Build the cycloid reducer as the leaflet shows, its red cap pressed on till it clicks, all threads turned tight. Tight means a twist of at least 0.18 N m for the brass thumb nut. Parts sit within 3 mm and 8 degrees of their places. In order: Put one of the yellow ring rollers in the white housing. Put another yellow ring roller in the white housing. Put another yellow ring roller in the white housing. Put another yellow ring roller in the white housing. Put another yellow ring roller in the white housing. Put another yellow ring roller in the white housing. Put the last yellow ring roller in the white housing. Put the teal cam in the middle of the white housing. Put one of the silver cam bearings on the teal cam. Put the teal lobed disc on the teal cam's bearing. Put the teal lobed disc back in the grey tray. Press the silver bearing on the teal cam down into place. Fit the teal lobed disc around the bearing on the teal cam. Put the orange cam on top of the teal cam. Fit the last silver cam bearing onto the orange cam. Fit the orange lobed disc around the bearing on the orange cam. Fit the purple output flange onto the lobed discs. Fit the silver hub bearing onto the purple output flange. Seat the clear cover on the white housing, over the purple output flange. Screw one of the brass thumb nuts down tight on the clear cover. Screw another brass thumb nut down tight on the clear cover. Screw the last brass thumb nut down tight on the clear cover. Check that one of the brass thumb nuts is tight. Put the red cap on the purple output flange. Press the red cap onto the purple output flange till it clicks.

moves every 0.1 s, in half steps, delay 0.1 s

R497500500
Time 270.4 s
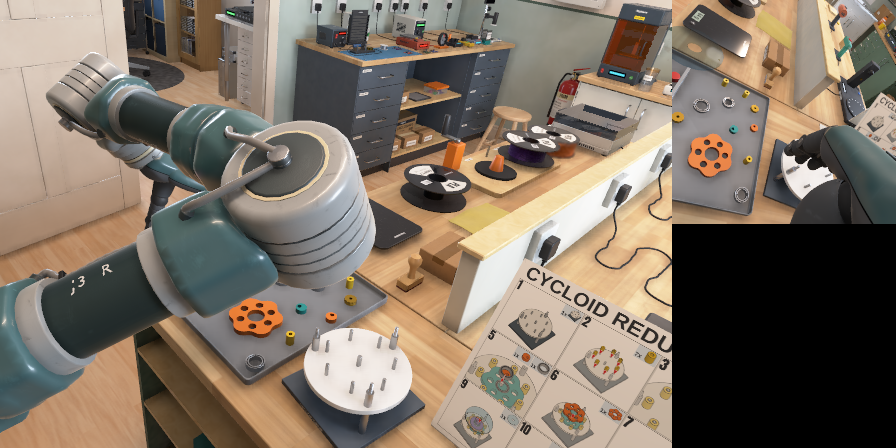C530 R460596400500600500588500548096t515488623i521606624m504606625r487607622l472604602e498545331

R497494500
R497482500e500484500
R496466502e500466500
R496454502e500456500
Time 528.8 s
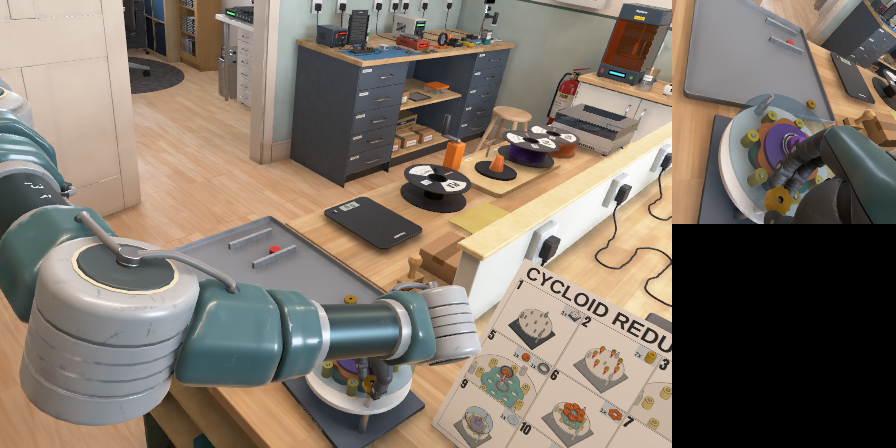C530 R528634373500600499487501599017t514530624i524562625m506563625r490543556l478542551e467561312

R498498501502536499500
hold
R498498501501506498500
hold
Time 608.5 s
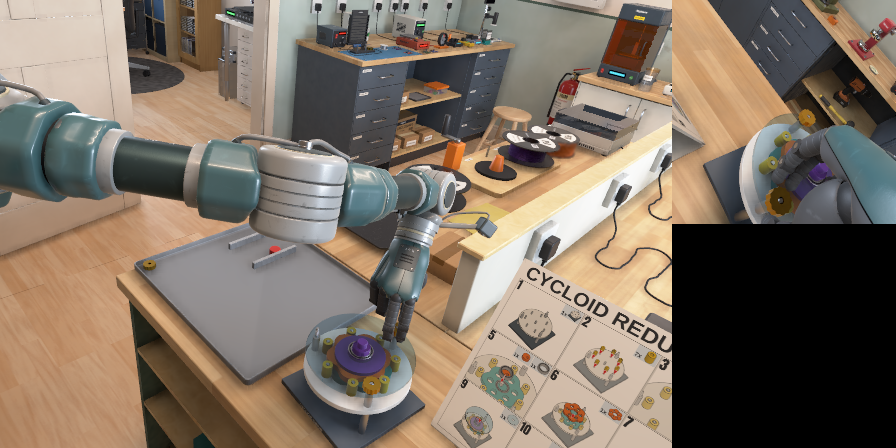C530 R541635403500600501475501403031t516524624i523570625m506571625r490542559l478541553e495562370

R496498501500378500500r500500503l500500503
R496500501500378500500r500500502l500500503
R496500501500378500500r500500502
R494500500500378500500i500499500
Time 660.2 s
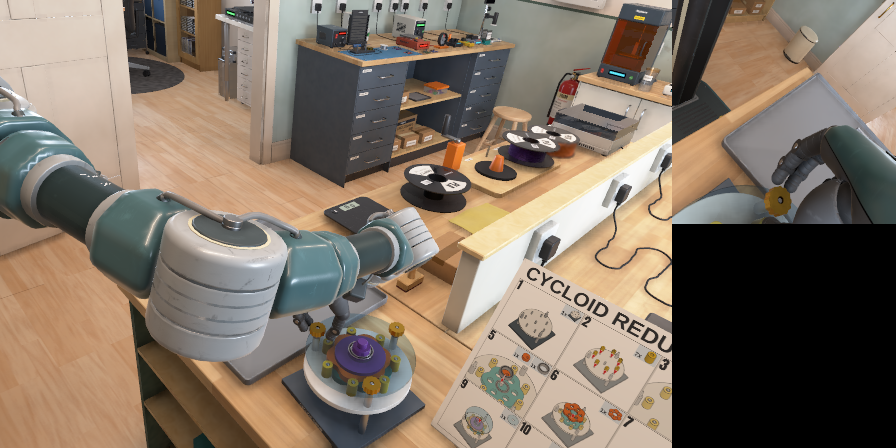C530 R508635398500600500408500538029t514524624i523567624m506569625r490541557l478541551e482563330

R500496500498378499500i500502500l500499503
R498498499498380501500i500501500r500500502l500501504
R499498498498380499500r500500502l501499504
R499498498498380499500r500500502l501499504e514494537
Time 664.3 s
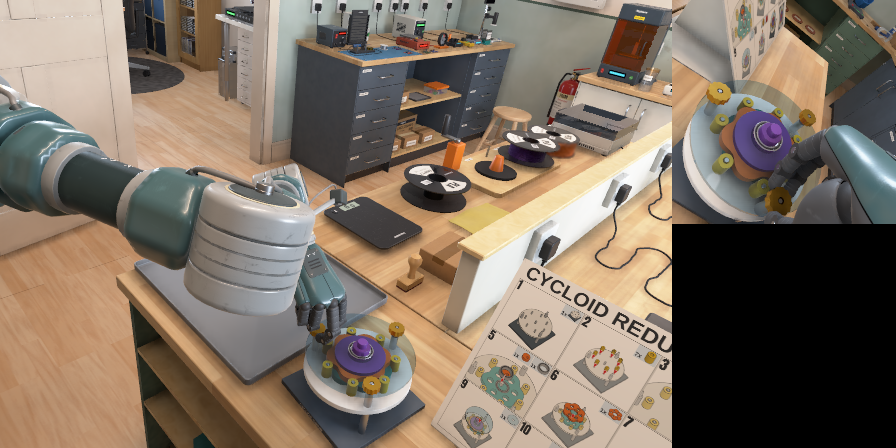C530 R508635398500600501555501416017t513529624i524561625m506563625r490540560l479539554e487560340

R498498499500624500500t505520493r500501497l500501498
R498496499500624500500
R498498499500626500500
R496498499500626500500t505519494r499501499l500501499
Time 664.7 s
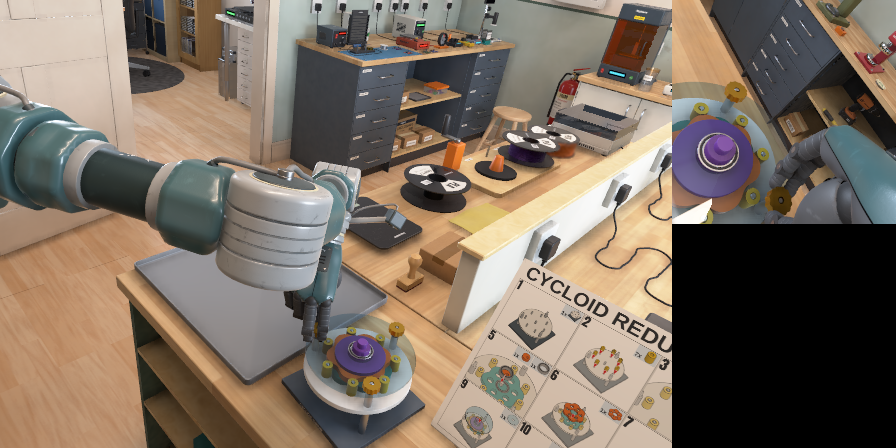C530 R508635398501600500470500405017t514530624i524562625m506563625r491541557l479540552e491561350

R496498499502624499500
R497498497502624499500
R496498499502626499500i498491497r500502499l500501499e481498451
R496498499502626499500
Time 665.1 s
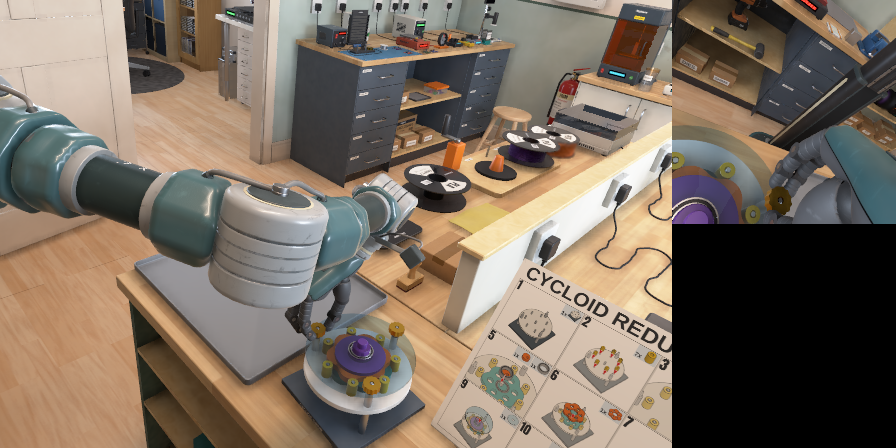C530 R508635398501600499408501462018t515530624i524562625m506563625r490542556l478541551e490564347

R496498499502626499500
R496498499502626499500
R496498501502626499500
R496500501502622499500
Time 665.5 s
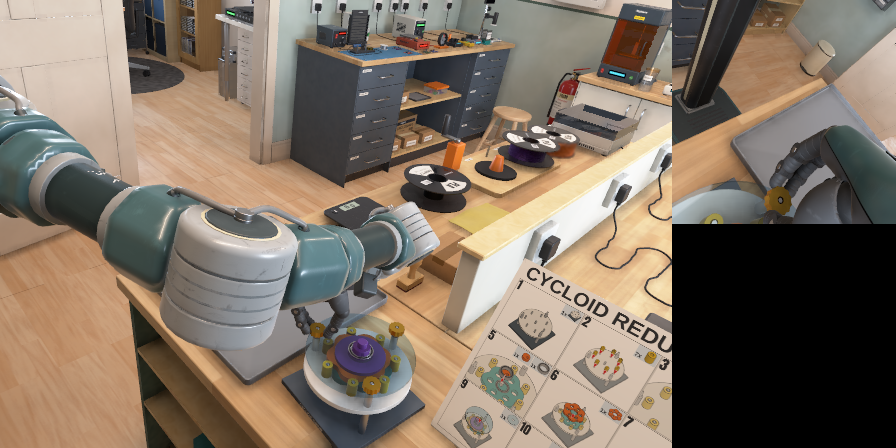C530 R508635398501600498412501547018t515530624i523562625m506562625r490543556l478542551e484563333

R496498501502606499500
R496498501502584499500
R498498501502558499500
R496498501502536499500
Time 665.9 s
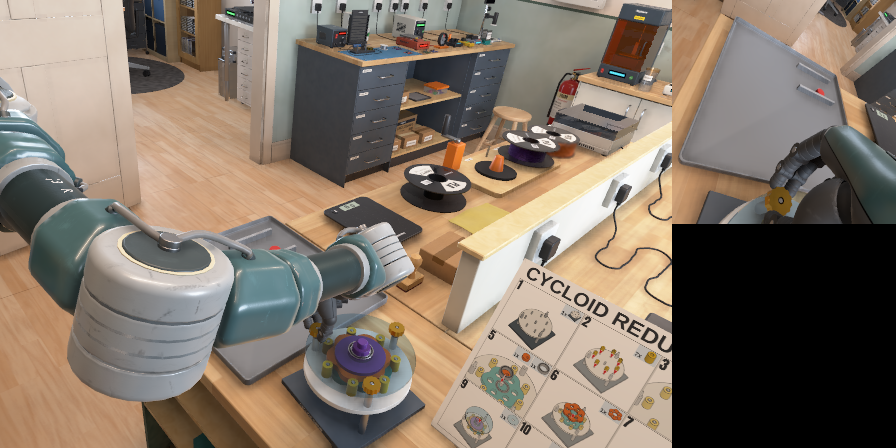C530 R508635398499600498462501592018t515529624i523562625m506562625r490543556l478542551e473561319

R496498501502518499500
hold
hold
Rt503516495i499493498m500493497
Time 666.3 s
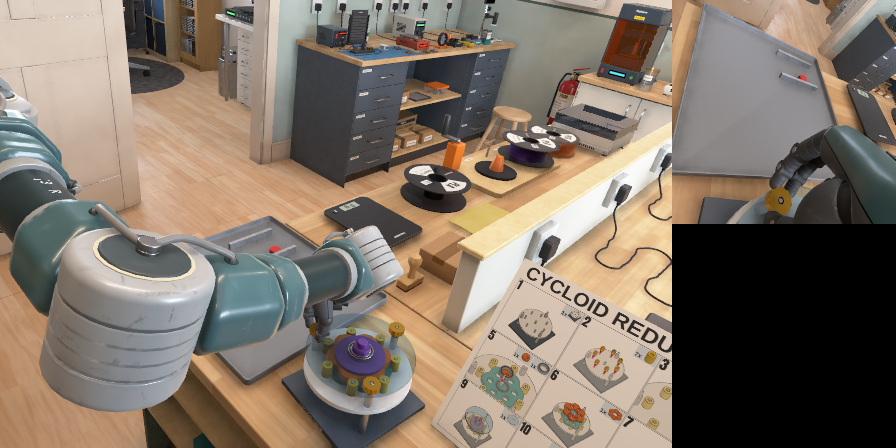C530 R508635398499600499473501596018t515529624i523562625m506562625r490543556l478542551e470560316

Rt501506498i500497499m500497499
R496498501501496498500t500499500i500501500m500501500
R496498501501488498500t500499500m500501500
R498498499500468500500t501499500i500502500m500502500
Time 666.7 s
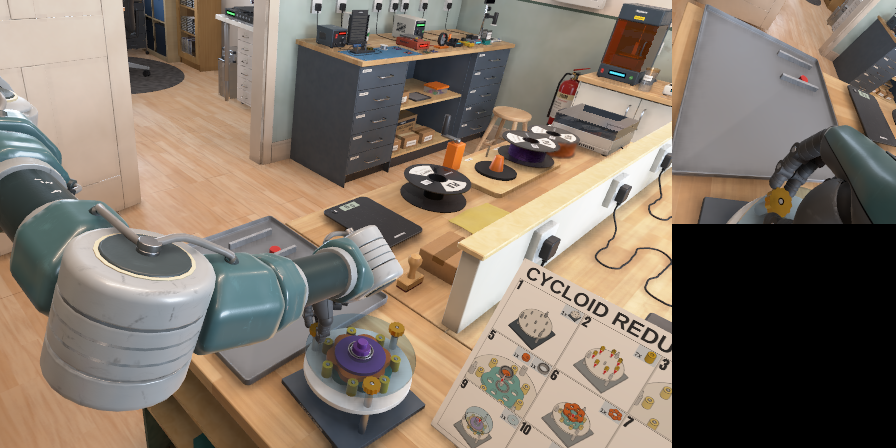C530 R508635398500600499471501596021t514527624i524563625m506563625r490543556l478542551e470560316

R498500499500446500500t501499500i500503500m500502500
R501500498500416500500t501497500i500505500m500505500r500499501l500500501
R500498500500394500500t500496500i500505500m500505500r500498504l500498504e558512571
R500498500500382500500t500497500r500499503l501497504
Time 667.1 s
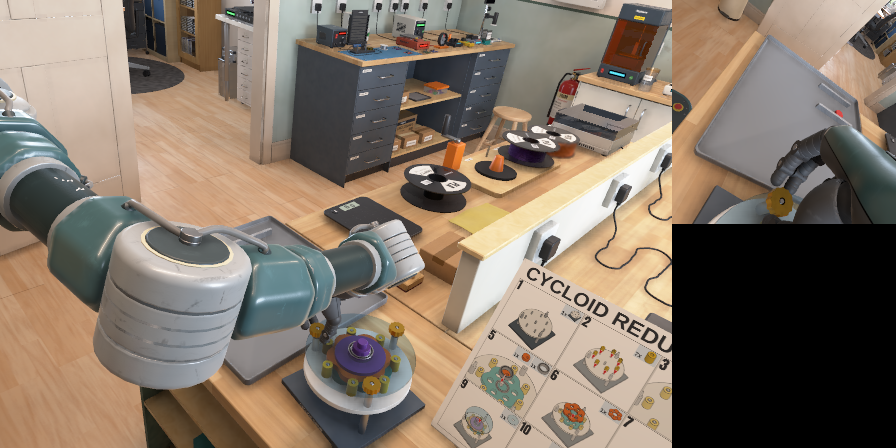C530 R508635398500600499431501573027t515525624i523567625m506567625r490543556l478542551e476561322

R500496500500380500500t500499500r500498506l501499503
R498498499500378500500i500501500m501501500r500499504l501498503e543504579
R498498499500378500500r500500504l501498503
R500498500498380499500r500500503l501499503
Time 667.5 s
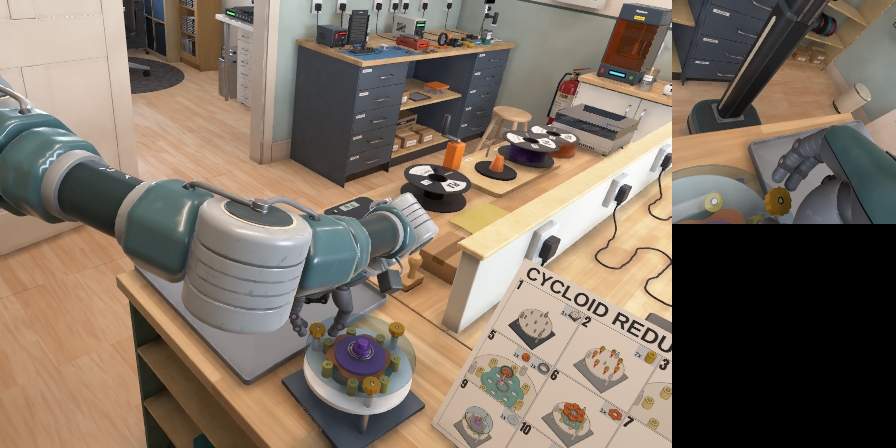C530 R508635398500600501400501496031t515523624i524569625m506570625r490541562l479539556e486563338

R501498498498380499500
R500498500498380499500r500500502e514492537
R498498499498378499500r500500502l500500501
R498498501500380500500
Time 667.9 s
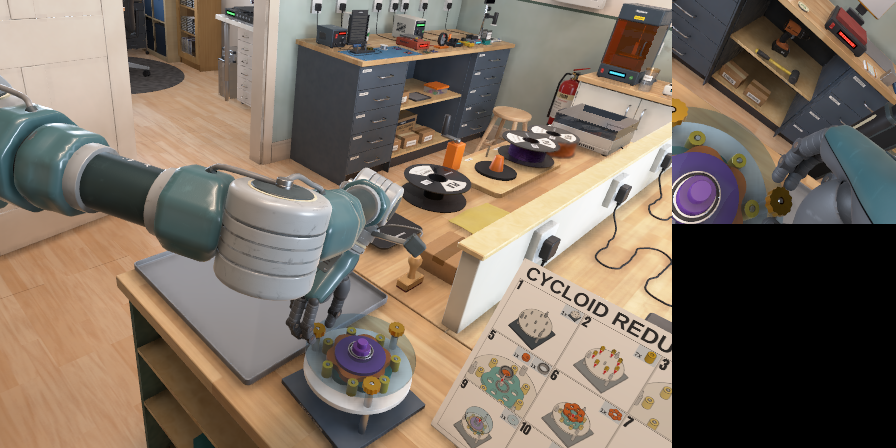C530 R508635398500600501438501422032t515523624i524569625m507570625r490541565l479539558e491563349

R498500501500380500500
R498500501500380500500l500501501
R498498501498380499500e489490468
R498498501498380499500
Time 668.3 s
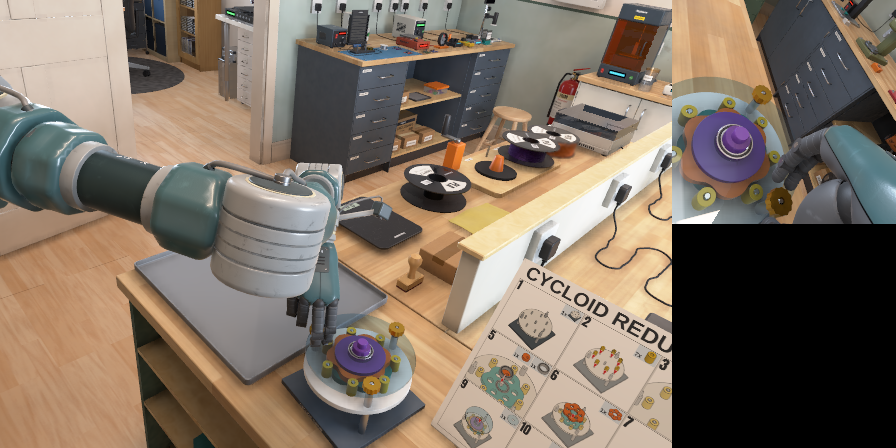C530 R508635398500600501519501402032t515523624i524569625m507570625r490541566l479539559e491562348

R498498501499380502500
R496500501499380502500
R496500499500380500500
R496500501502380501500
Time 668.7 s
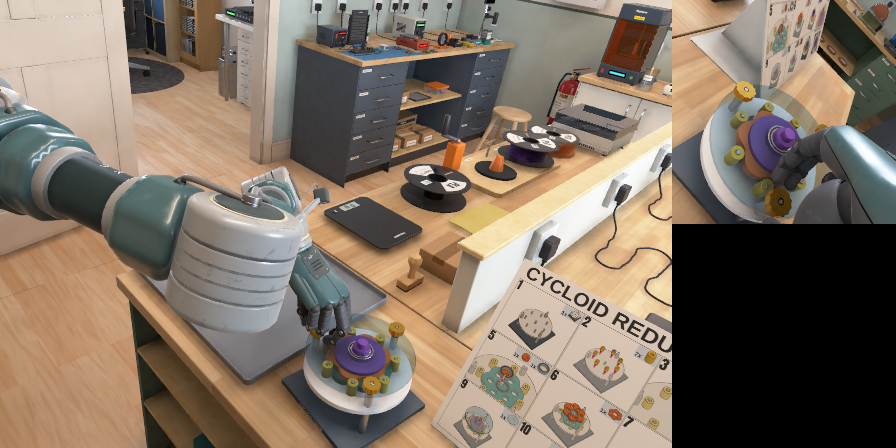C530 R508635399499600499587501450032t515523624i524569625m507570625r490541566l479539560e485561335

R494500500502384501500
R496498499501402498500
R498498499501422498500
R500498500502446501500e455506462
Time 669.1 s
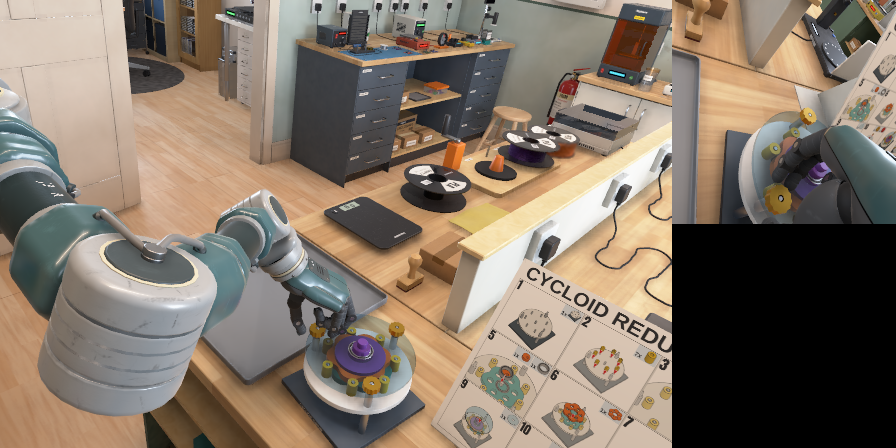C530 R508635398500600498597501523032t515523624i524569625m507570625r490541566l479539560e471561316

R500500500502468501500
R498500499502484501500
hold
hold
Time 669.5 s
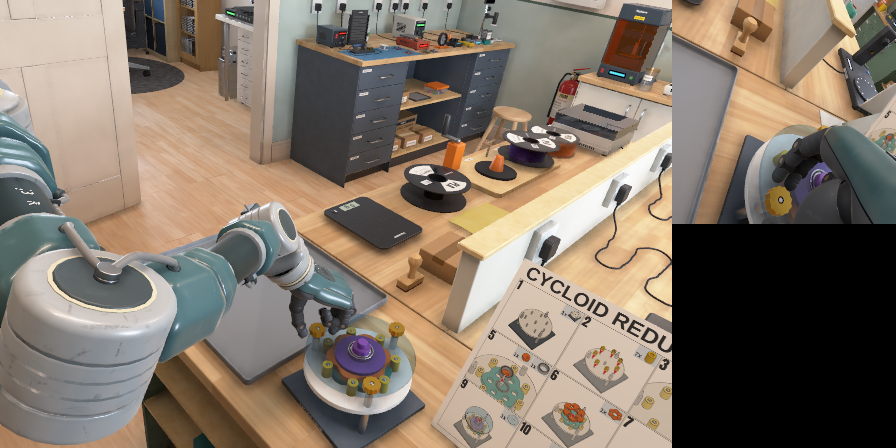C530 R508635398499600499590501544032t515523624i523569625m507570625r490541566l479539560e465562311

hold
Rt500504500i500497500m500495500
R498498501500502500500
Rm500495500
R498498501500502500500t500503500i500497500m500495500
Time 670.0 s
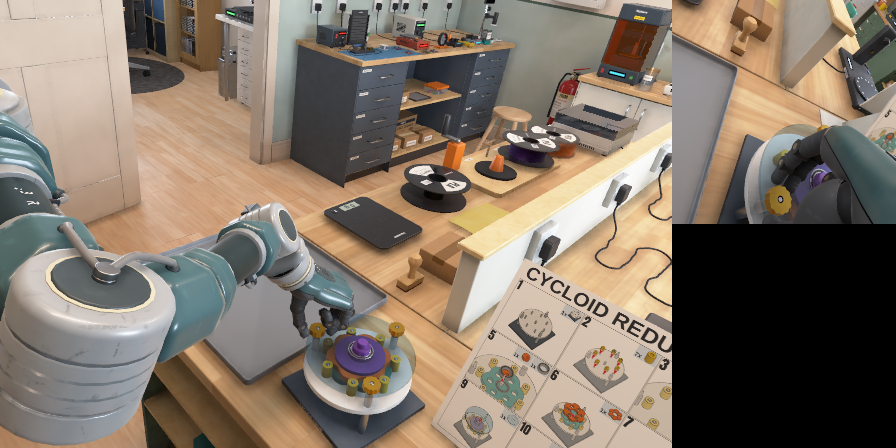C530 R508635398499600499590501543025t515526624i523567625m507566625r490541566l479539560e465562311

Rt500503500m500495500
R498500499501504498500i500497501m499500500
R498500499501518498500t500498500i500497500
R496500501500536500500i500496500
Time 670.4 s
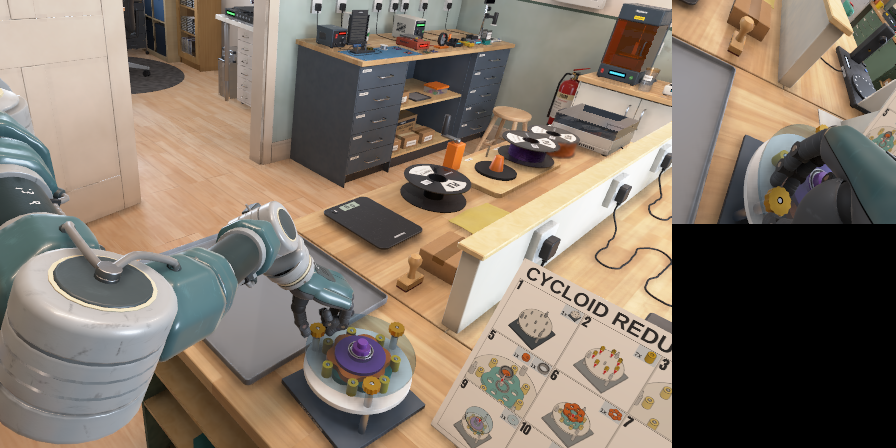C530 R508635398500600499591500541022t515527624i524564625m506564626r490541566l479539560e465562311

R498500501498566501500t500504499i500498499m500497499
R498500501498592499500t501512498i499495499m500494498r500500497l500500498
R499498502499606498500t502518496i499493498m500491497e579494588
R500498500499610498500t502519494i498491497m500490496r500500497l501500497
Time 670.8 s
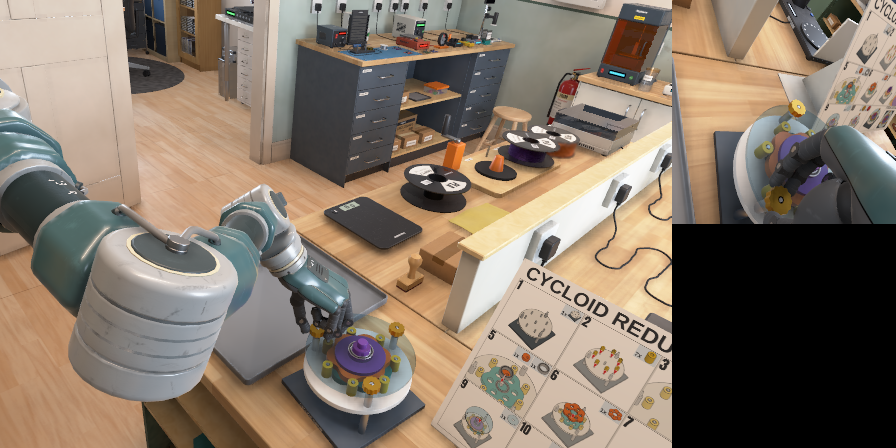C530 R508635398499600500600501491019t514529624i524562625m506563625r490541565l479539559e474562319

R500498500498612499500t503521493i498490497m500489496r500500497
R500498500500612500500r500500497l501501497e551494588
R501496498500612500500r500500497
R501496498500610500500r500500497l500500498
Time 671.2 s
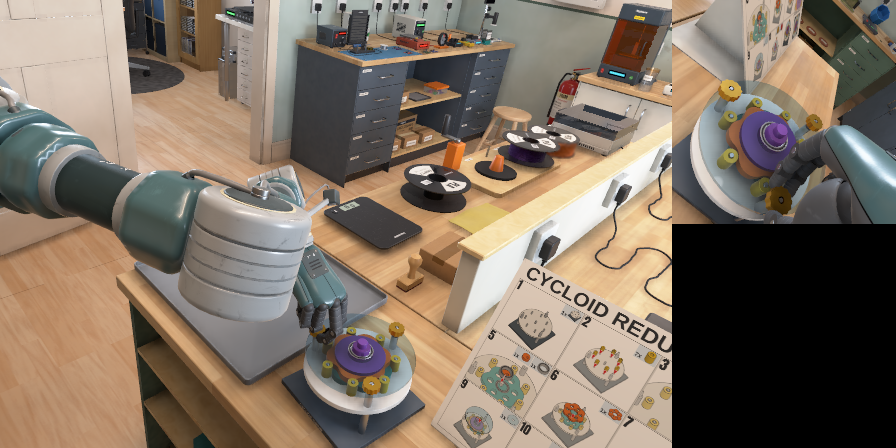C530 R508635398499600500564501423017t514530624i523562625m506563625r490541561l479540555e486561338

R501498498500610500500r500500497l500500498
R498496499500612500500
R498496499500612500500r500501497l500501498e509504526
R498498499501612498500
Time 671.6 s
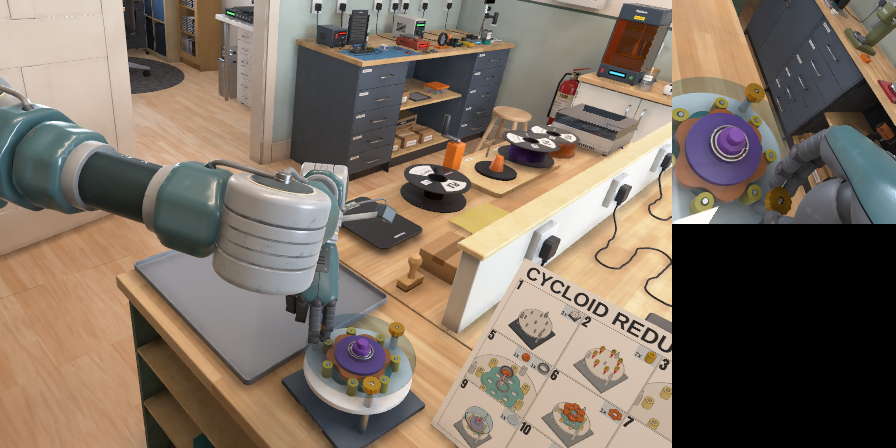C530 R508635398499600500491500400017t514530624i523562625m506563625r491540558l479540553e491562349

R498498499501612498500
R498498499502610499500r499501499l500501499
R498496499502596499500
R498496499502576499500
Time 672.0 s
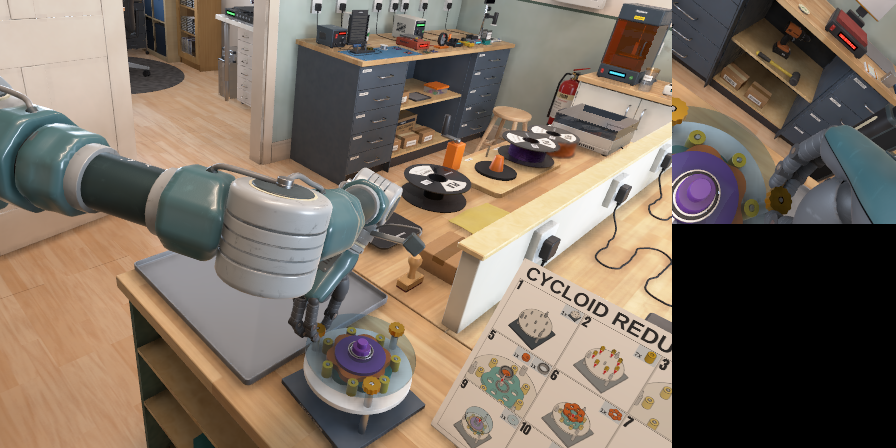C530 R508635398500600500424500435017t514530624i523562625m506563625r490542556l478541551e491563349

R498498499502544501500
R498498499502518501500
Rt504517494i499493497m499491495r500501499
Rt505520493i499492496m499490495
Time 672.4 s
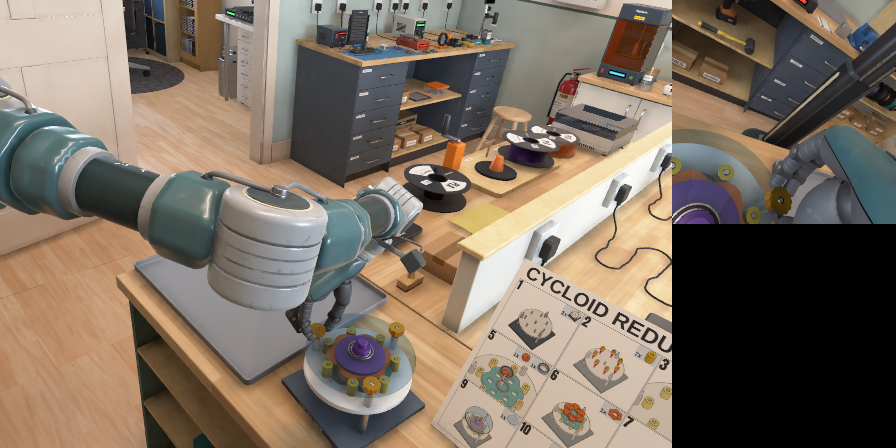C530 R508635398500600500410500457017t514530624i523562625m506563625r490542556l478542551e490564346

R498496499502502499500t505523492i498490496m500488494
R498496499501518498500t505524491i498489496
R498496499501534498500e497492489
R498496499500544500500m499487494
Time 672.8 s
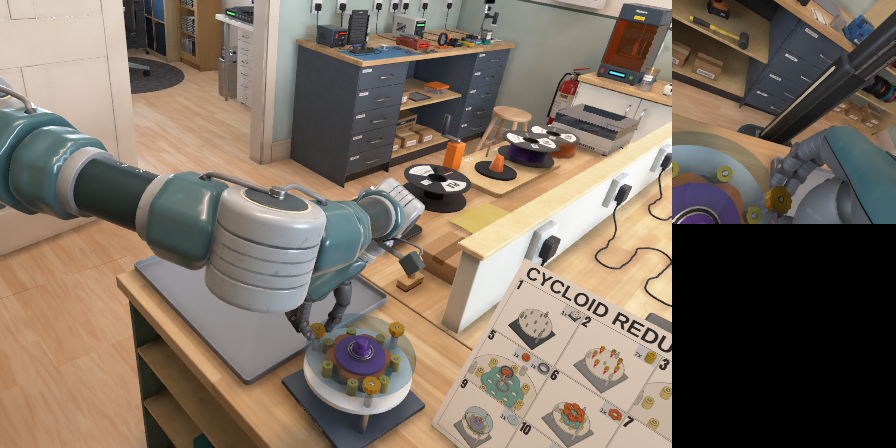C530 R508635398500600500406500465017t514530624i524562625m507563625r490543556l478542551e490564345

R498496499500542500500
R498496499500528500500
hold
hold
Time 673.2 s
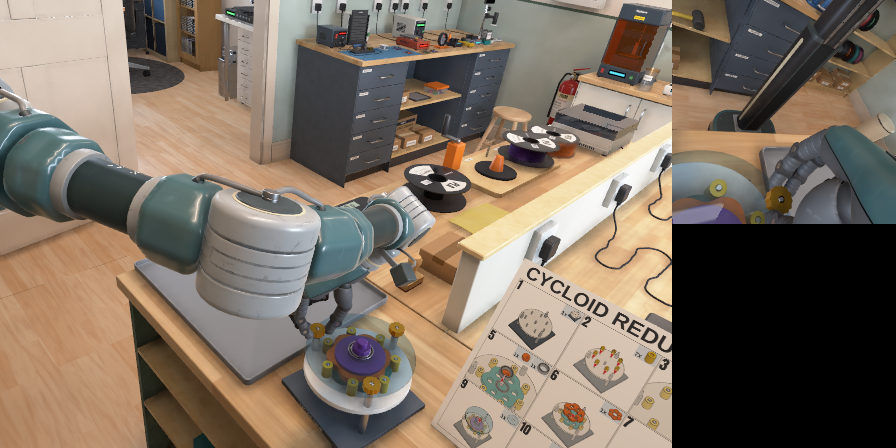C530 R508635398500600500401500487017t514531623i524562625m506564625r490543556l478542551e488563342

R496496499501518498500
R496496499501536498500
R496496499502544499500
R498498501500540500500
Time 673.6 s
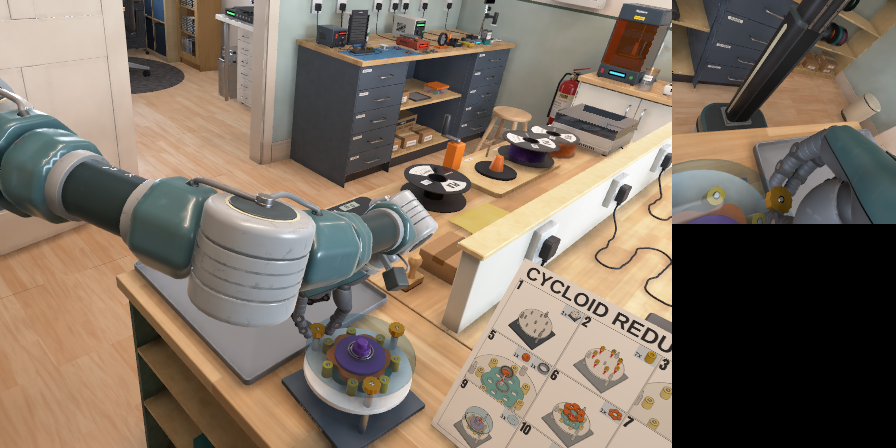C530 R508635398501600500400501503017t513531623i524562625m506564625r490543556l478542551e487563340

R498496501500526500500
R498496501500512500500t508524491m500486494
hold
hold
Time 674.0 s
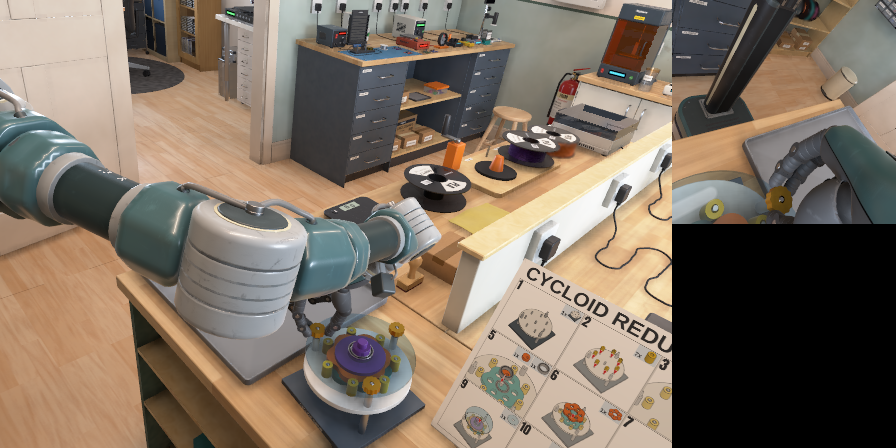C530 R508635398500600500402500519017t512531623i524562625m506564625r490543556l478542551e486563337

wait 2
R498498499501518498500t509524491
R498498499501536498500
R498496499500544500500
R498498501500542500500
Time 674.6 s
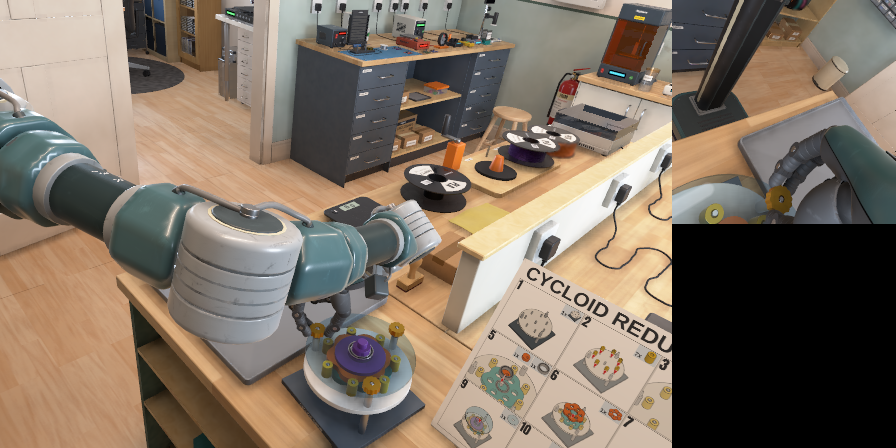C530 R508635398501600500404501530017t513531624i524562625m507564625r490543556l478542551e484563334

R499498504501528498500m498484493
hold
R499498504500504500500
hold
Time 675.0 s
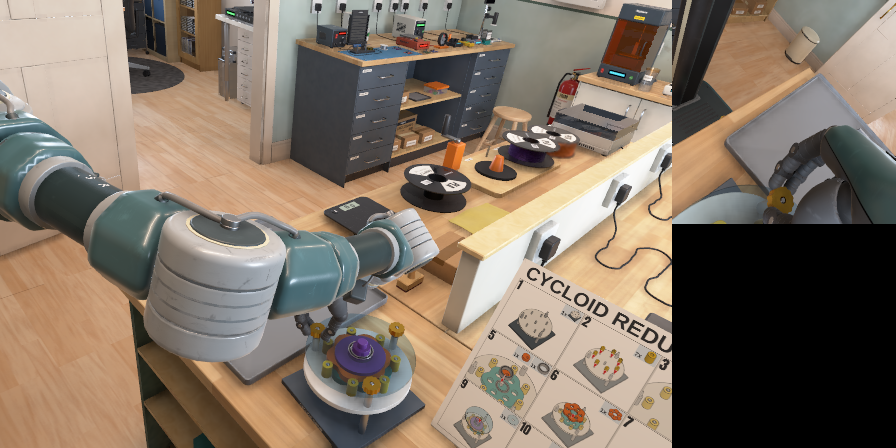C530 R508635398501600500412501547016t517532623i524561624m505565625r490543556l478542551e482563330

R499498504500504500500t505527489i497488496m500482492
R499498504501518498500t506534484i497484494m500478489
R499498504501536498500t506535483m500477489
R499498504502544499500i497483493
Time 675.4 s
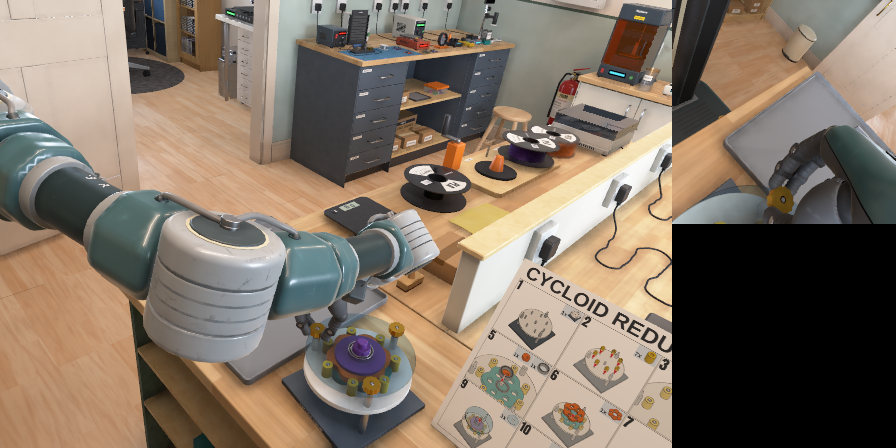C530 R508635398500600499414501551016t516532623i524561625m505564625r490543556l478542551e481563329

R499498504502542499500
R500498506501528498500t506535482m503479489
R502496507501514498500t501535483i495485494m503476488
Rm500474487
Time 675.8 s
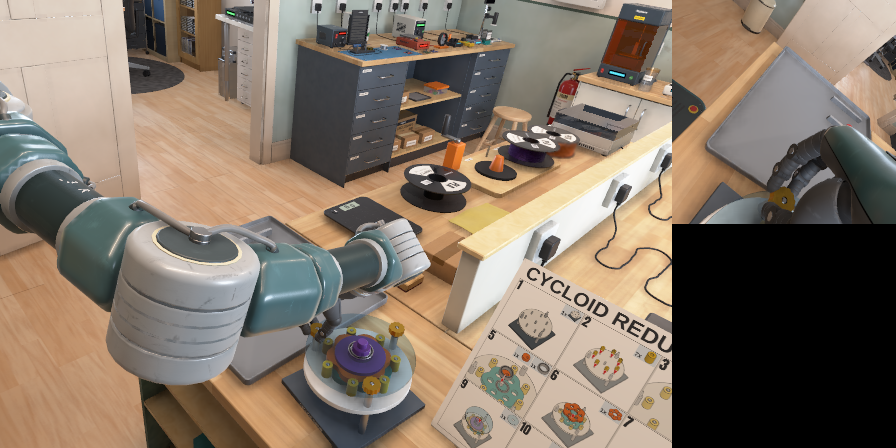C530 R508635397501600500430501572012t520534623i525558624m505564625r490543556l478542551e478562324

hold
hold
R505498506500500500500t500523491i499489496m499484493
Rt500504499i500498499m499497499
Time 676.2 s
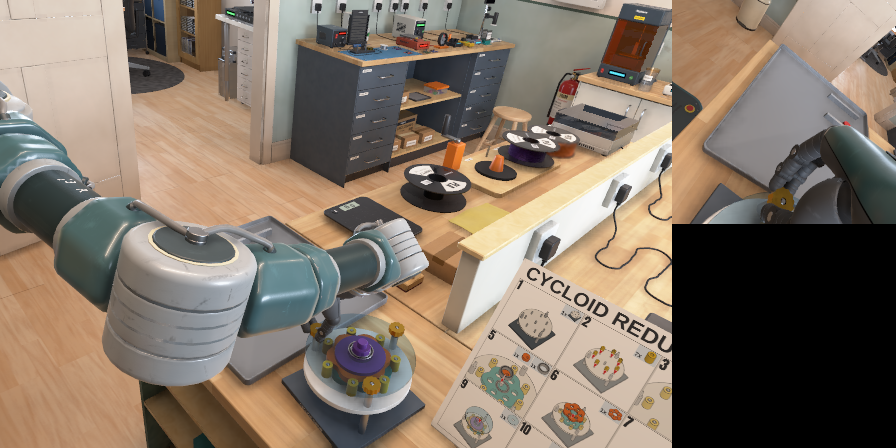C530 R507635398501600500431501573014t520533624i523560625m506564625r490543556l478542551e477562324

R503498505501496498500t500499500i500501500m500501500
R503498505501490498500i499501500m500502500
R501500504500470500500t499499500i499501500m500502500
R501500502500446500500t499498499i499501499m500502499
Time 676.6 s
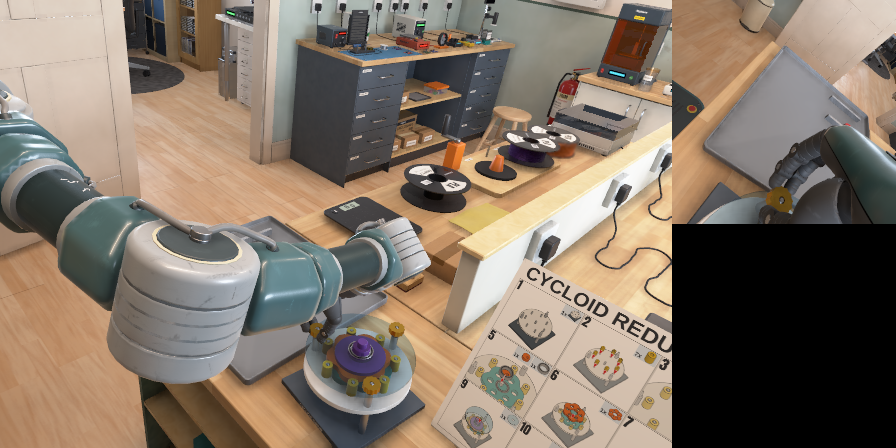C530 R508635398501600500429501570018t521531624i524563625m505566626r490543556l478542551e478562324

R499500502500420500500t497492500i499506500m500506500r500498502l500499502e538500557
R498498501498402499500t495492500i500507500m501504500r500499503l501497503
R498498501498394499500t496495501i500506500m501502500r500498507l501498505
R496500499498392499500i501502500l500499503
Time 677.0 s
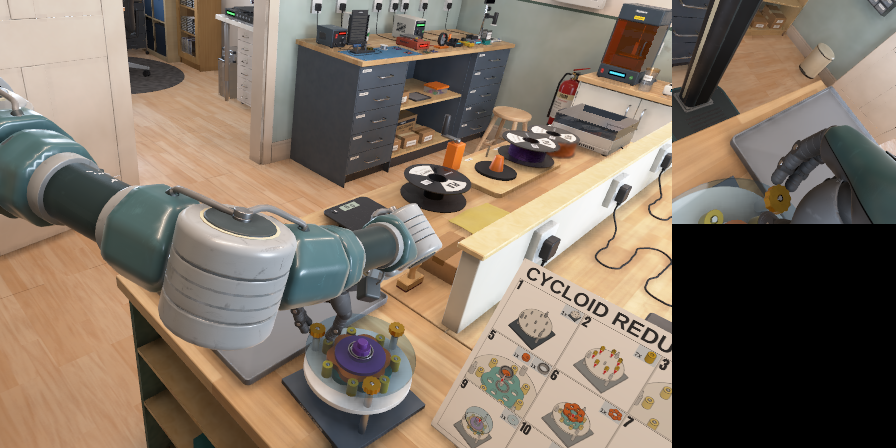C530 R509635398501600501404501527030t518525624i523569625m505571626r490541557l478540553e485562335

R496498499498392501500l500500502
R496498499498392501500i500499500r500500502l500500502e521494550
R498498501498392501500r500500502
R498498501498392499500r500500502
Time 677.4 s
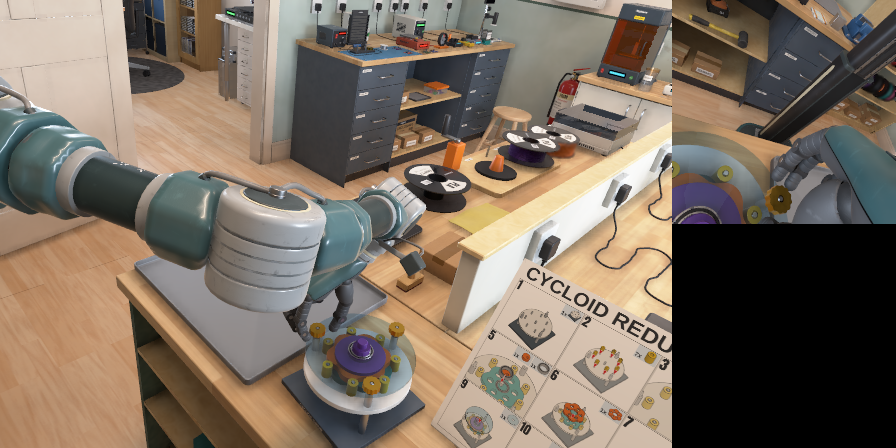C530 R508635398500600501412501453032t516523625i524571625m506571625r490540563l478539556e490563347

R496498501500392500500r500500502l500500502
R496498499499394502500r500500502
R498498501498394501500
R498498501498396499500l501500501
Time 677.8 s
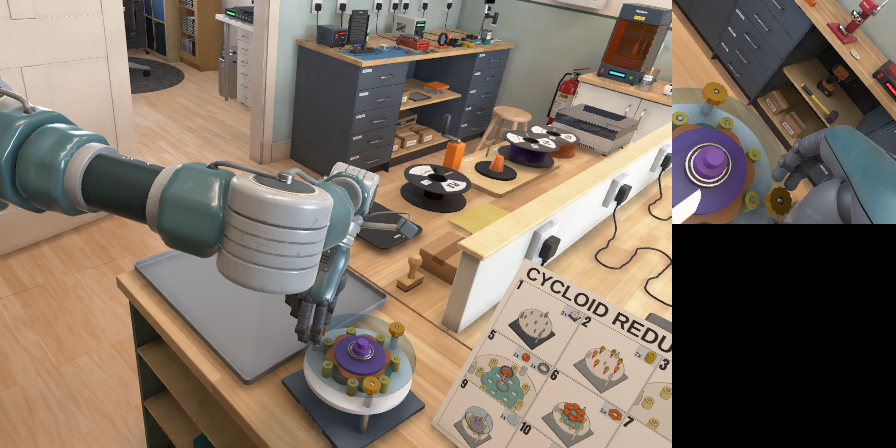C530 R508635398500600501469501405032t516523625i523570625m506571625r490540566l478539559e491562350

R495498503500410500500e492490477
R496498501500426500500
R496500501500448500500
R496500501500468500500
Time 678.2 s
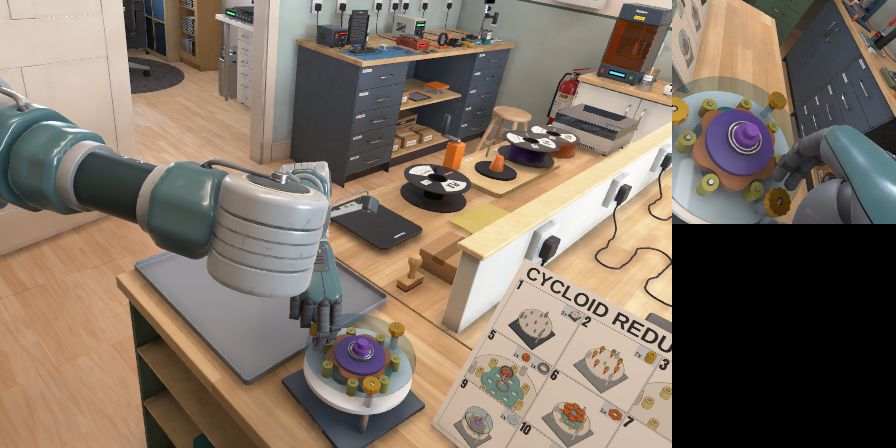C530 R508634399499600500533501406032t516523625i523570625m506571625r490540566l479539560e490560346

R498498501500484500500
hold
hold
hold
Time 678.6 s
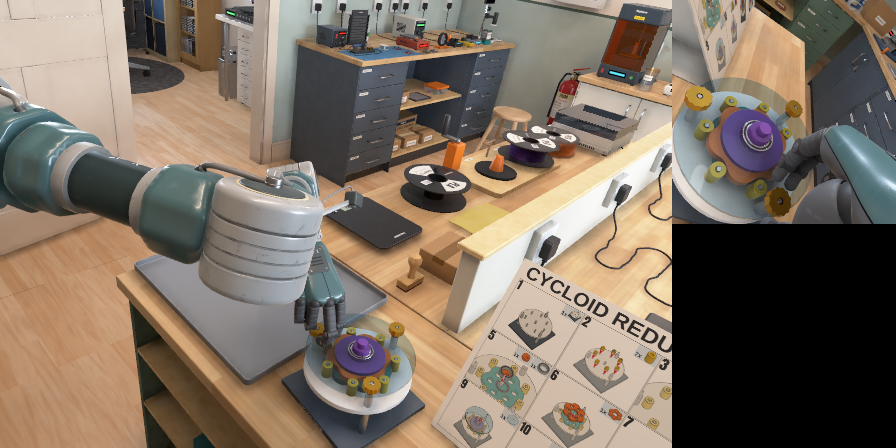C530 R508634399499600500548500412032t516523625i523570625m506571625r490540566l479539560e489560344

Rt499506500i500495500m500495500
R496500499500502500500
Ri500495500m500495500
R498498501500502500500t500505500i500495500m500495500
R498498501t500500499i500495500m500495500
